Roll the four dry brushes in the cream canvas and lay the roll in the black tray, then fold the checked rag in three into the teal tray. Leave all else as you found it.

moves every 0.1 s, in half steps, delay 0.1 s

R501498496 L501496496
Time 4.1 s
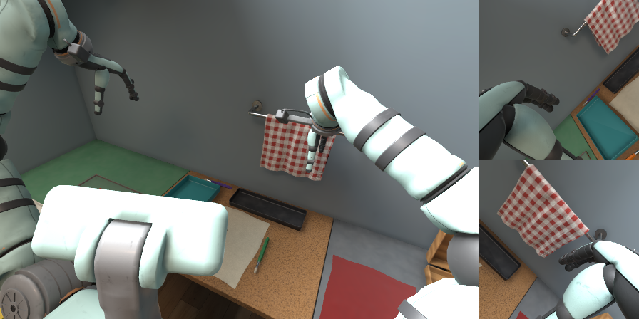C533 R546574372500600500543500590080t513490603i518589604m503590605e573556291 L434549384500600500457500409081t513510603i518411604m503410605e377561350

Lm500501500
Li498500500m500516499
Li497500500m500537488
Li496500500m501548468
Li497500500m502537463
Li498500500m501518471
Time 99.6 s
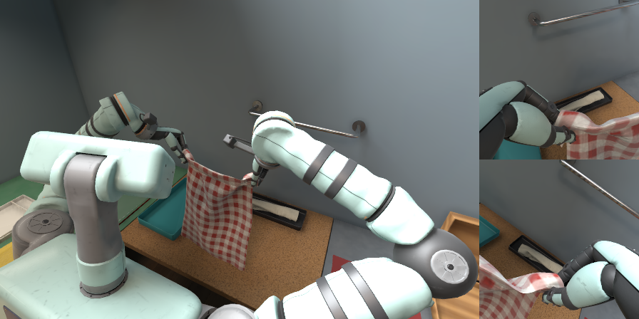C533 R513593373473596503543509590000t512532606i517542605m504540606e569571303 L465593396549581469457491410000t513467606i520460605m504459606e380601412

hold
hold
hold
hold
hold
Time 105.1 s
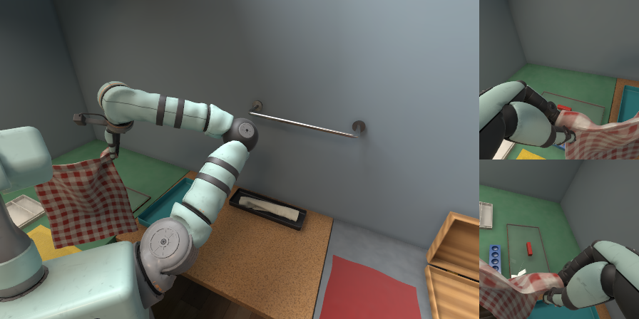C533 R414592397479596483464509593000t511532605i517541605m504540606e503571390 L365593378556581514536491407000t513467606i520460605m504460606e295601327

hold
hold
R507496505501496496500 L510498502
R515496515504494491500 L521498506500498498500
R525498527505490485500 L535498511498496498500
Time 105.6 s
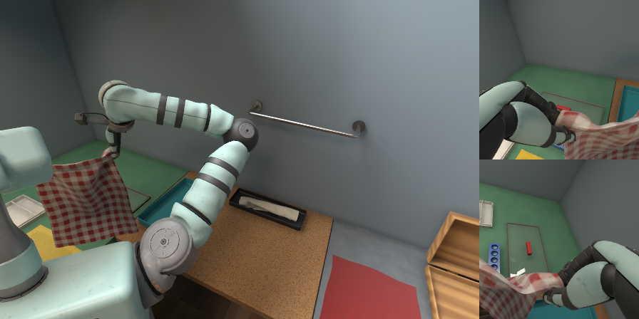C533 R416592399482597483462509592000t511532605i517541605m504540606e504571390 L367593379556581514537491407000t513467606i520460605m504460606e296601328

R535498540506484479500 L545500517498494498500
R544496554509478473500 L560502526499492496500e539488551
R548494565513474468500 L573502533497490493500e549488561
R554496576516470460500 L583504541497488493500e560484565
R556498585517466456500 L588504548499488494500e571484565
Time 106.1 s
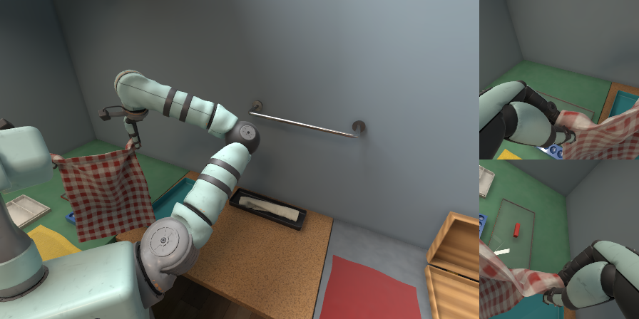C533 R427592414509599491447513584000t511532605i517541605m504540606e505574391 L383594387558579517543487411000t513467606i520460605m504460606e305596339

R552496588517466455500 L585502552500488492500e574488560
R547496589517466455500 L581504553498488491500e573496553
R540498588517466456500 L575504554498488491500e572502547
R532498584517468458500 L567502554500488492500e571504541
R525498580517470458500 L558504555500488492500e565508533
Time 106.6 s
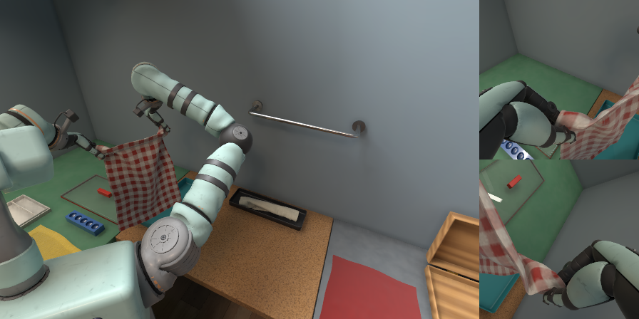C533 R442592440548587514430528566000t511532605i517541605m504540606e500578395 L406595402561576521552481416000t513467606i520460605m504460606e325592355

R519498577516470460500 L552504555500490492500e562512529
R512498570513474466500 L543500549499490494500e557508522
R510498561512476470500 L536500544499490494500e551512518
R509496549511480476500 L529500537e542512515
R507498538510484480500 L523500529501496496500
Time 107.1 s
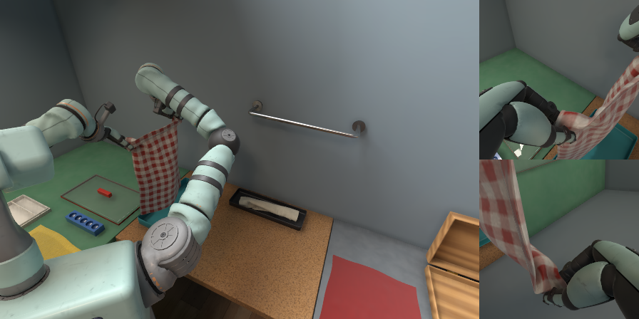C533 R448592461566565537427544552000t511532605i517540605m504540606e492584402 L419597417563573525558477422000t513467606i520460605m504460606e342593362

R504496529507488483500 L514498521501494496500
R502496521504492489500 L509498514
R500498508503496495500 L503496507
R498498500502498498500 L498496500
hold
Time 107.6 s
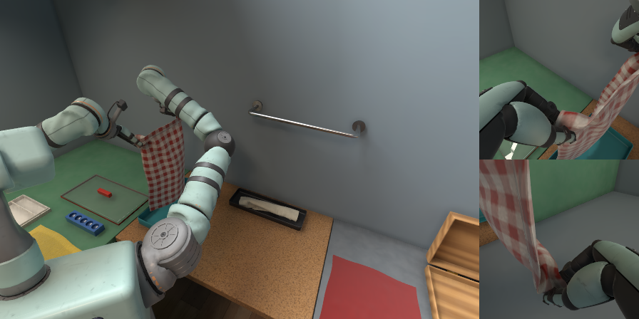C533 R449592468569556545428550548000t511532605i517540605m504540606e489587404 L423598423563573527560476424000t513467606i520460605m504460606e349593363

hold
R501496496
hold
hold
hold
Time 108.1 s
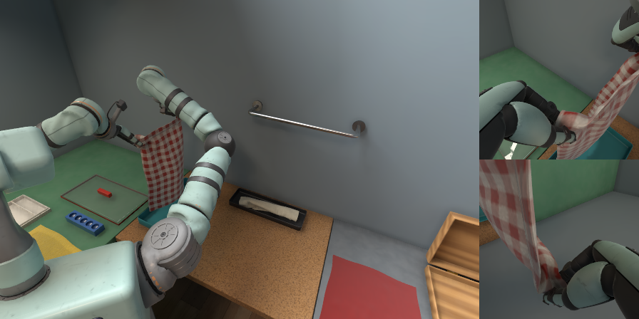C533 R449592468569556545428550548000t511532605i517540605m504540606e489587404 L423598423563572527560476424000t513467606i520460605m504460606e349593363

hold
hold
hold
hold
hold
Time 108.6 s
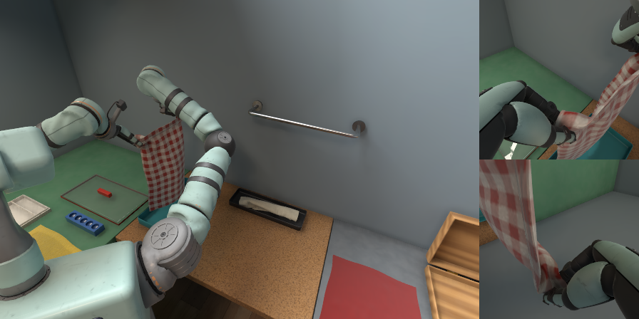C533 R449592468569556545428550548000t511532605i517540605m504540606e489587404 L423598423564572527560476424000t513467606i520460605m504460606e349593363

hold
hold
hold
hold
hold
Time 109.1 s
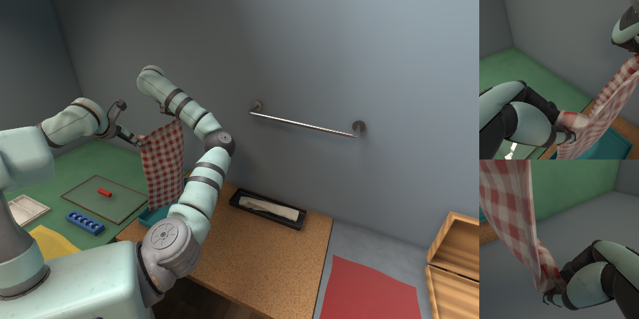C533 R449592468569556545428550548000t511532605i517540605m504540606e489587404 L423598423564572527560476424000t513467606i520460605m504460606e349593363

hold
hold
hold
hold
hold
R499504496 L500504492
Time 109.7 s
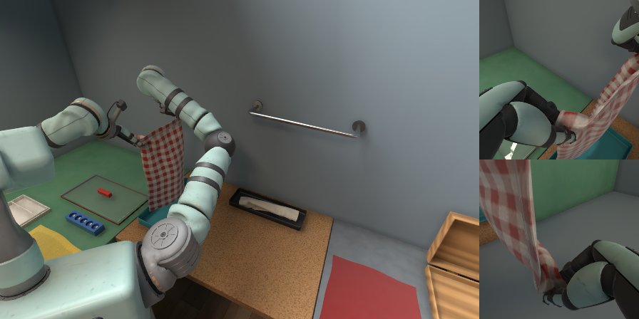C533 R449592468569556545428550548000t511532605i517540605m504540606e489587404 L423598423564572527560476424000t513467606i520460605m504460606e349593363

R501512494500498498500 L504512491500498498500
R505524493 L508524489
R508536491502498500500 L513534486
R514540493 L519538487
R520542492 L523538488
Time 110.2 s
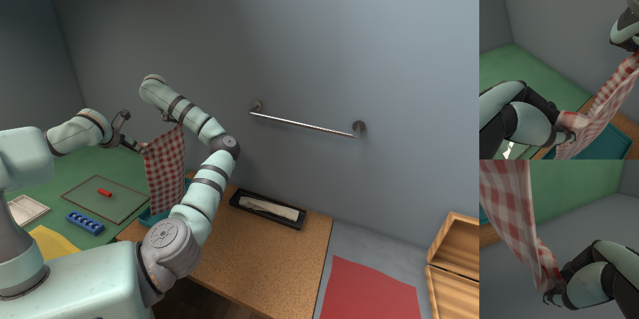C533 R450599467569555547428550548000t511532605i517540605m504540606e493590403 L425605421564572528560476424000t513467606i520460605m504460606e348596364

R525542489498500500500 L525538487
R527540487496502501500 L528538483500502500500
R529540486491504502500 L530540482500506498500
R531540486487508504500 L532542482498512498500
R533540486484510507500 L534544482498516500500
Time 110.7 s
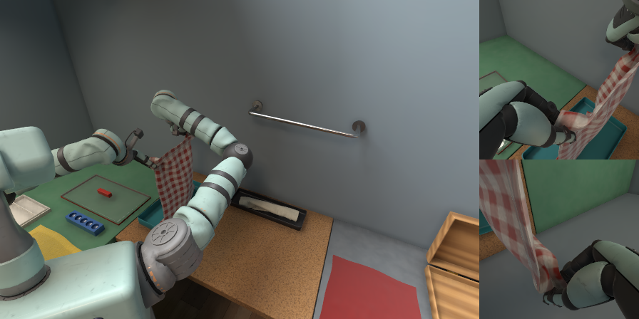C533 R458611464569558543428551547000t511532605i517540605m504540606e502595401 L434617417565571525558475422000t513467606i520460605m504460606e352603365

R533542488482512509500 L534544484498514500500
R533544488480512508500 L534544484500510498500
R531546490480514508500 L532546484500508498500
R527548489480514506500 L527548485
R524544491482512507500 L525544487
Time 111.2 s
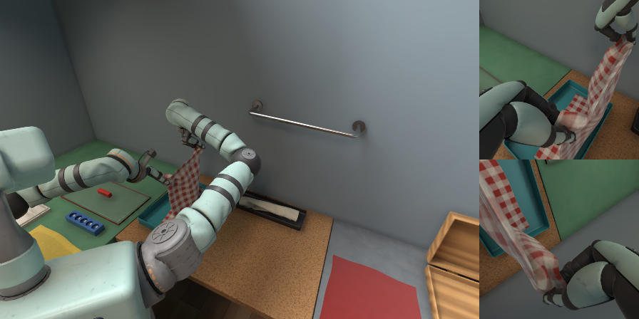C533 R467624461569569523430554546000t511532605i517540605m504540606e508598398 L444630414568571518549474417000t513467606i520460605m504460606e356612366

R518532493487508505500 L518532489
R511520494491506504500 L512520490
L504508493
L499500496
R498496498
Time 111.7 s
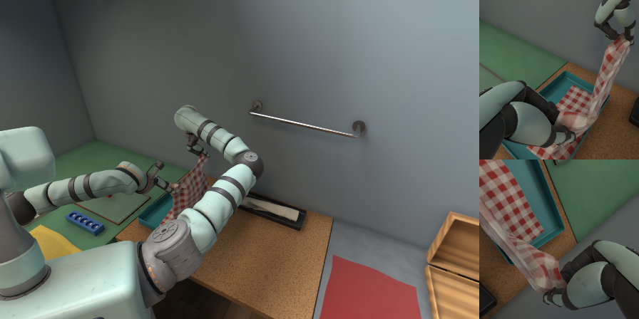C533 R470632460567573512431556546000t511532605i517540605m504540606e510600397 L448637412568571518549474417000t513467606i520460605m504460606e359617366

hold
hold
hold
hold
R499496496
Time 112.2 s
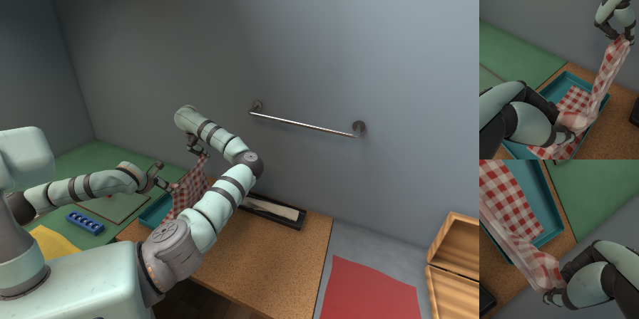C533 R470632460567573512431556546000t511532605i517540605m504540606e510600397 L448637412568571518549474417000t513467606i520460605m504460606e359617366

hold
hold
hold
hold
hold
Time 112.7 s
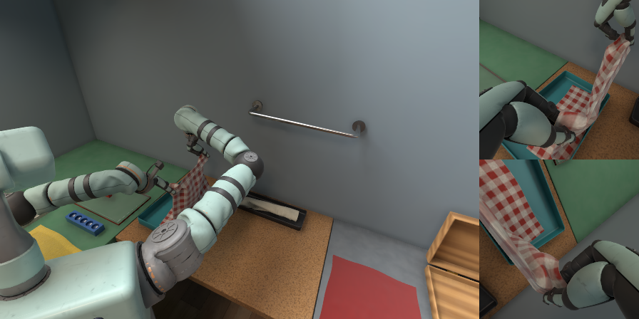C533 R470632460567573512431556546000t511532605i517540605m504540606e510600397 L448637412568571518549474417000t513467606i520460605m504460606e359617366

hold
R494486499 L490486500
R485472501502498498500 L481474504
R474456505504496499500 L468458508500500502500
R466442507506496499500 L456444514
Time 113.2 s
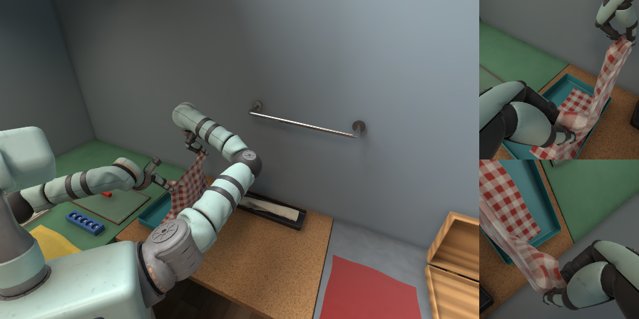C533 R468628461567573514431556545000t511532605i517540605m504540606e508599398 L445634413568571518549474417000t513467606i520460605m504460606e358616366

R461436511507496497500 L452436517
R457436510507496497500 L447436518
R455438511507496497500 L443438519
R453440513505496497500 L441440519
R455446511505496497500 L443444517
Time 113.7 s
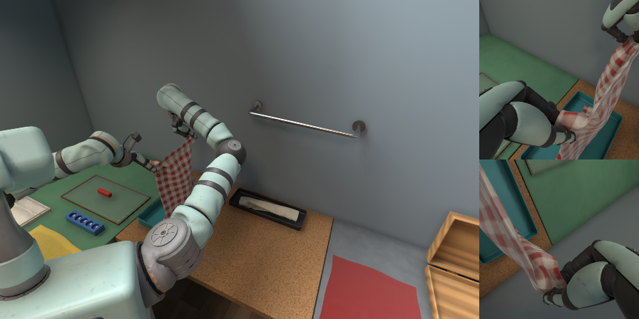C533 R457612465568571520430555546000t511532605i517540605m504540606e497593403 L431618419567572518549474417000t513467606i520460605m504460606e349607365

R457452510507496497500 L448450516
R464458507506496499500 L456458514
R470464506506498499500 L463464513
R479474504504498499500 L472474509
R485484501 L481482504
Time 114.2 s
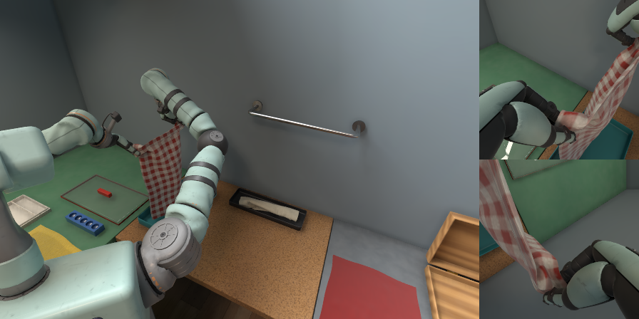C533 R447601468568569525429554546000t511532605i517540605m504540606e484588405 L418606424567572517549474417000t513467606i520460605m504460606e342602363

R492490498
R499494496502500500500
R501496496 L499496496
hold
hold
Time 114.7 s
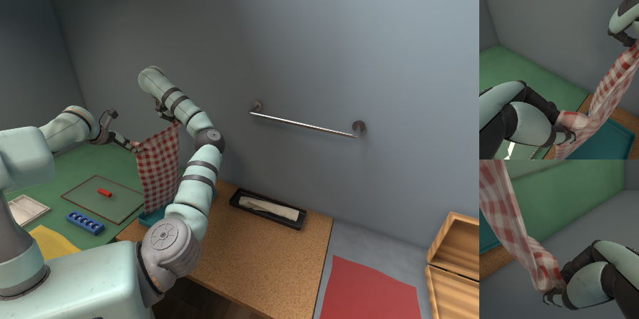C533 R446600469568569526429553546000t511532605i517540605m504540606e482587405 L417605425567572518549474417000t513467606i520460605m504460606e341601363

hold
hold
hold
hold
hold
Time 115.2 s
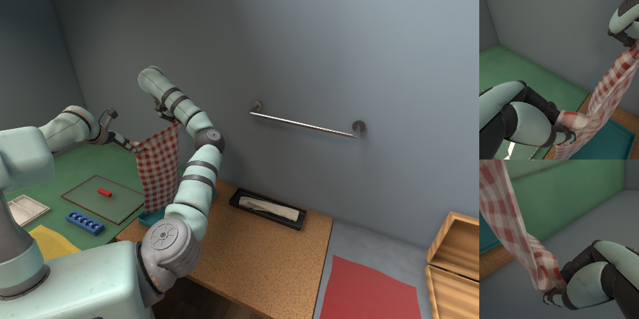C533 R445600469568569526429553546000t511532605i517540605m504540606e482587405 L417605425567572518549474417000t513467606i520460605m504460606e341601363

hold
hold
R504500493 L504502493e507512504
R510506490 L508508489
R519514487 L517514487
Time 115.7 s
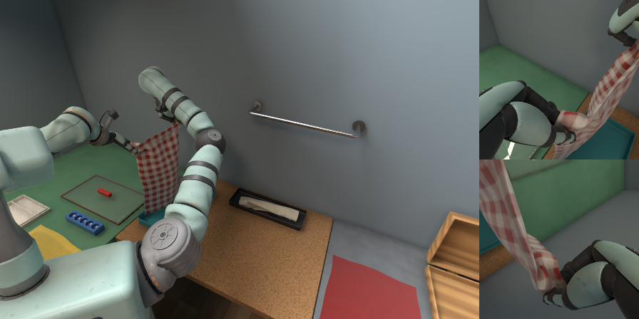C533 R446600468568568526429553546000t511532605i517540605m504540606e482587405 L417606424567572518549474417000t513467606i520460605m504460606e342602363

R523522486 L524522482
R527528485500502502500 L528528481
R528532483498502502500 L531530480
R528532483496502501500 L531532480
R527532485496502501500 L533534478
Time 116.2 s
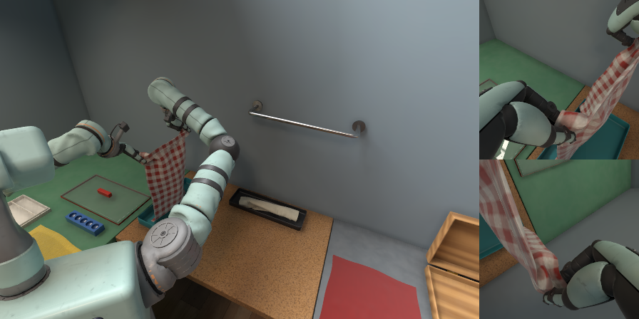C533 R453608465568569525429553547000t511532605i517540605m504540606e492591404 L425614421567572518550474417000t513467606i520460605m504460606e344605364

R529532486496502501500 L535534478
R530534484496504501500 L537532479
R530536484495504503500 L537536477
R529536486493504503500 L535538478
R525538487494504501500 L533538480
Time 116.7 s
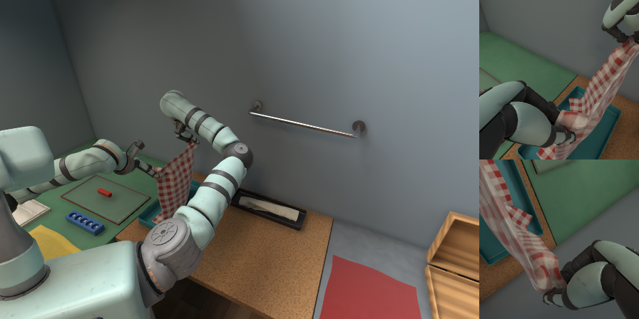C533 R462619461567571520430554546000t511532605i517540605m504540606e502595401 L436625415567572518550474417000t513467606i520460605m504460606e350610365

R523540488494504501500 L530540482
R522540490494504501500 L528540483
R520536492496502501500 L527536485
R516526493496502501500 L519526487
R509514494 L512516490
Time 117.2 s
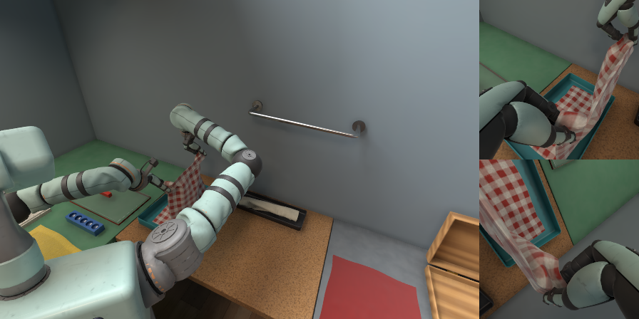C533 R468630459567573514431556546000t511532605i517540605m504540606e509599398 L444636412567572518549474417000t513467606i520460605m504460606e356616366

R503506495
L499498496
hold
hold
hold
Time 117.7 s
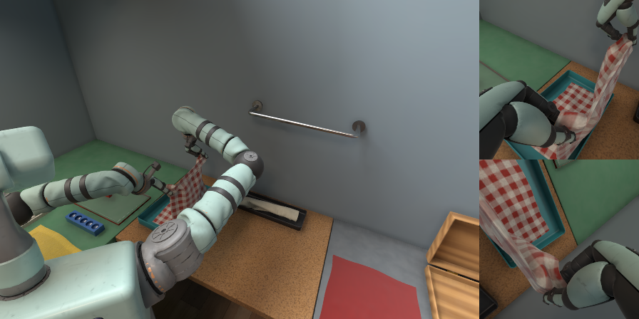C533 R469632458567573513431556546000t511532605i517540605m504540606e510600397 L445638411567572518549474417000t513467606i520460605m504460606e357617366

hold
hold
hold
hold
R498504500500502502500 L500504498
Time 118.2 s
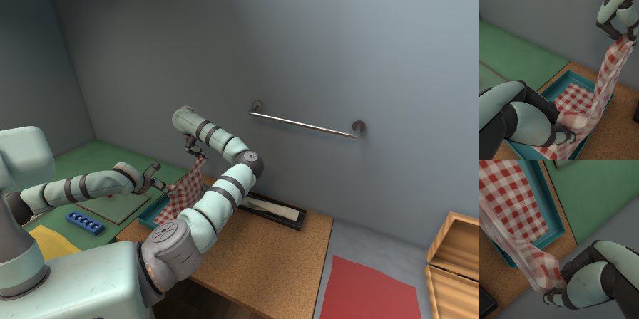C533 R469632458567573513431556546000t511532605i517540605m504540606e510600397 L445638411567572518549474417000t513467606i520460605m504460606e357617366

R497514505498504502500 L500514502
R490528510499506504500 L494526509
R480538516503512507500 L485536515
R469542520509520508500 L470540518498496500500
R459544520515524509500 L457542520496494497500
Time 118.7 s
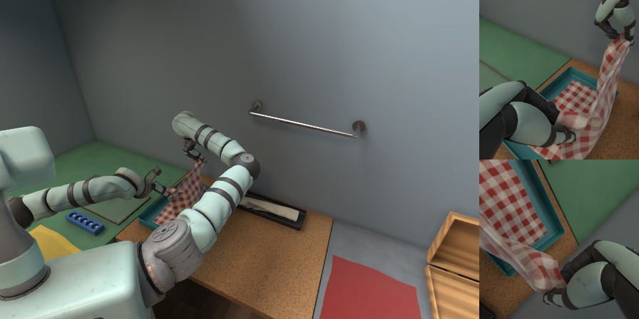C533 R466640462565576508432553551000t511532605i517540605m504540606e507603399 L443645414567572518550474417000t513467606i520460605m504460606e356621365

R453546521516526509500 L451542521498494498500
R451546521518528510500 L449542522498492498500
R451546521519528508500 L449542522498492500500
R451544521519526508500 L449540522498494500500
R453542521515520507500 L451538521498494498500
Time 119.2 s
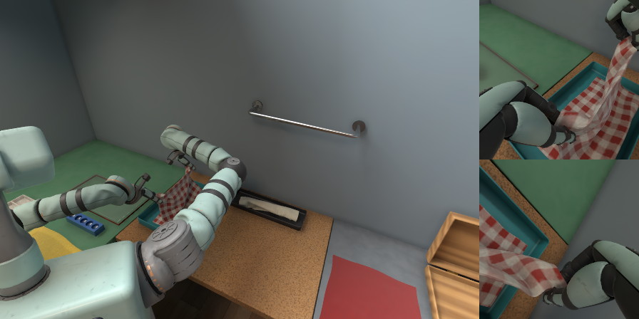C533 R453654469560580503446538575000t511532605i517540605m504540606e498610404 L430658421567571520555471421000t513467606i520460605m504460606e348630362

R453538519511514506500 L455536520498496498500
R456534518 L458530518498498500500
R460532516504502501500 L460526516
R462530515502500500500 L462526515
R465530513498498500500 L467524512500500498500
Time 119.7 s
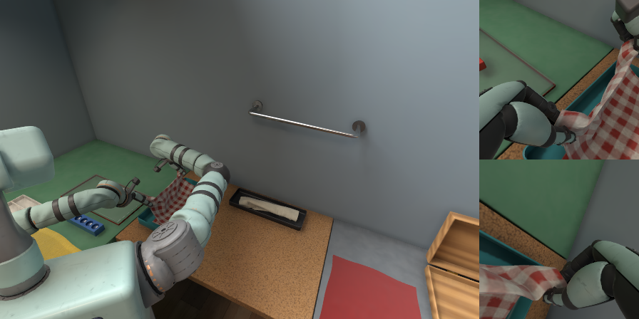C533 R441665475558582503452531582000t511533605i517540605m504540606e486618408 L418668427567571521556469423000t513467606i520460605m504460606e340636359

R480526506490498498500 L480522506496500491500
R498524498482496496500 L498518498491500484500
R518520489475494495500 L519514487484500478500
R535514480467496493500 L533510480478500477500
R544510476461498492500 L540508475474500478500
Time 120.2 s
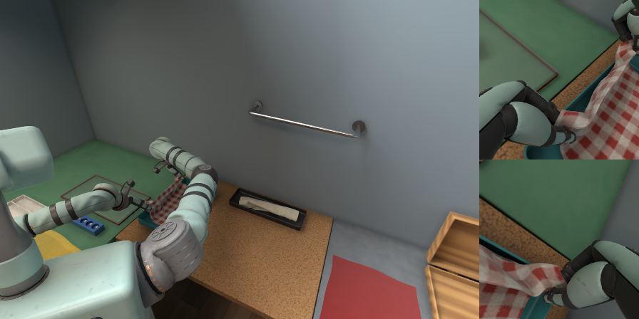C533 R440673475561579491451546574000t511533605i517540605m504540606e476621409 L418674427576563514551454427000t513467606i520460605m504460606e338640356

R546508475461498490500 L540506475473500480500
R544504474465498491500 L542504476475500481500
R542502476471500492500 L542504476477500483500
R540500475477500493500 L537502477480500486500
R537498477483500494500 L535500478484500489500
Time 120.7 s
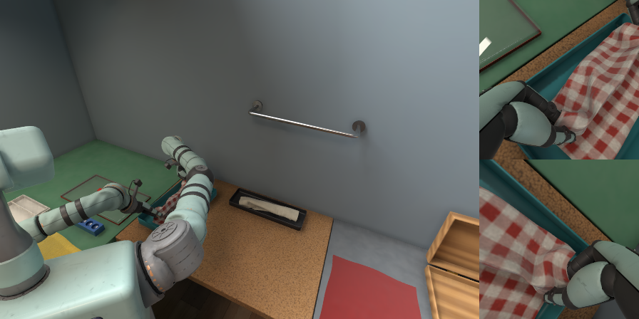C533 R453676468566567467454571554000t511533605i517540605m504541606e473622409 L430676421587550501541430441000t513467606i520460605m504460606e345643357

R528498481489502496500 L526500483489500492500
R517498487493502496500 L517498487493502495500
R508498491496500499500
R501496494 L501496496
hold
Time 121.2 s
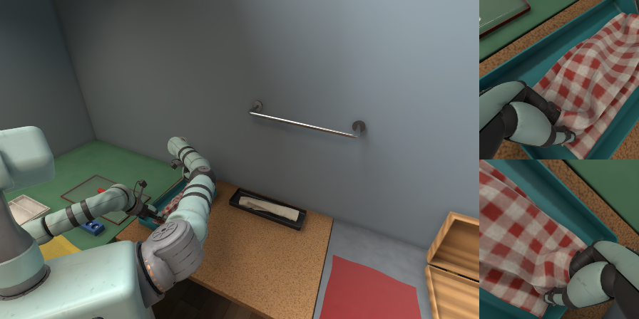C533 R458676466568563462456576547000t511533605i517540605m504541606e474623409 L435676418589545496536424447000t513467606i520460605m504460606e349644357

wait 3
R499496494
hold
R499494494
hold
hold
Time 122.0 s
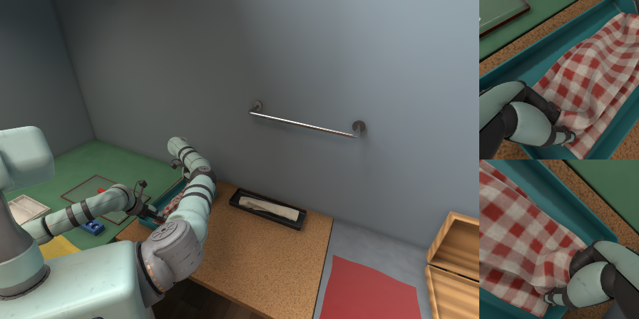C533 R458676465568563462456576548000t511533605i517540605m504541606e475623409 L435676418589545496536424446000t513467606i520460605m504460606e349644357

hold
R501494494t503517493i500490495m500495496 L501496496t502481493i496509496m500505497
R504494493t503506497i501500499m500503498 L503496496t501493497i497501499m499496499
R505494493t502493499i500512501m500514500 L503494495t500506499i499489501m499488501
R505494493t501489500i499516501m500512500 L505494493t501511499i500486500m500486500
R505492493t501486500i499517500m500513500 L505494495t502512499i499483500m500486499
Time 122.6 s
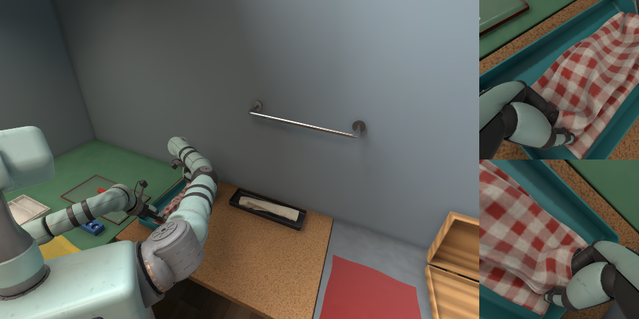C533 R459676465568563462456576548000t512534604i519543605m503545605e476623409 L436676418589545496536424447000t511467605i518458605m503456606e349644357

R505492493t500491500i499510499m500506499 L503494495i499488499m500492499
R504494493t500497500i500503500m500503500 L504494493t500504500i499495500
R505494495 L502494492t500501500m500499500
R509492498 L501492486i500501500
R512492500 L500492480t500499500
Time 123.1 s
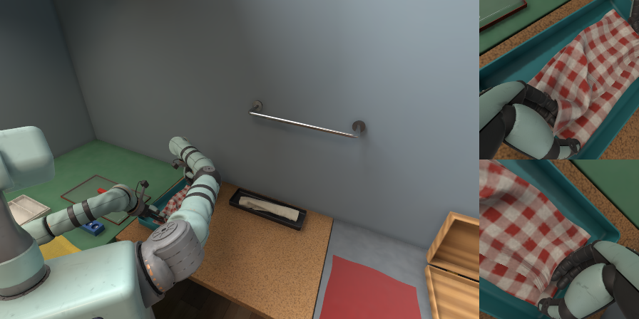C533 R461675464568563462456576548023t513521604i518557605m503557605e479622408 L437675417589545496536424447024t513479604i517442605m503443605e349644357

R514488503 L498490477e488494500
R513482505 L497484475
R511474504 L496474477
R508466502 L498468481
R505464497 L500466490
